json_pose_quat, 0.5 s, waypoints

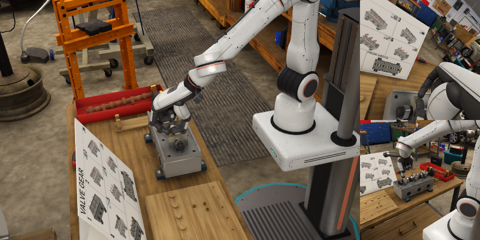R 560 84 155, 0 0 -100, 89 -46 0, 0, tips 24 54 155, 26 78 157, 9 64 89, -14 61 80, -31 60 73. Base. Camera 758 1172 958, -17 -81 -56, -97 24 -5
{"arm": {"position": [0.560, 0.084, 0.155], "rotation": [0.002, -0.855, -0.519, 0.000], "gripper": 0.000, "thumb": [0.024, 0.054, 0.155], "index": [0.026, 0.078, 0.157], "middle": [0.009, 0.064, 0.089], "ring": [-0.014, 0.061, 0.080], "little": [-0.031, 0.060, 0.073]}, "base": [0.000, 0.000, 0.000]}

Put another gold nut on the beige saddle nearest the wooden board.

{"arm": {"position": [0.558, 0.088, 0.154], "rotation": [-0.001, -0.993, -0.116, 0.004], "thumb": [0.026, 0.063, 0.151], "index": [0.027, 0.069, 0.152], "middle": [0.009, 0.064, 0.090]}}
